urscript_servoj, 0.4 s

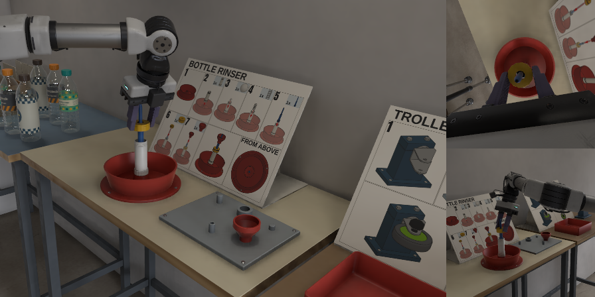R joints -87 106 87 97 94 100 -112, 636 390 962, -9 36 -93, 97 23 0, 41. Torso joints 577. Base. Camera 372 -564 1287, 42 83 -36, 90 -43 5
servoj([-1.5100, 1.8420, 1.5253, 1.6906, 1.6469, 1.7374, -1.9629])
rq_move(160)
set_torso([0.577])
set_base([0.000, 0.000, 0.0000])

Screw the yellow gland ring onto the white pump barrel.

servoj([-1.5107, 1.8296, 1.5399, 1.6992, 1.6592, 1.7246, -1.9716])
rq_move(186)
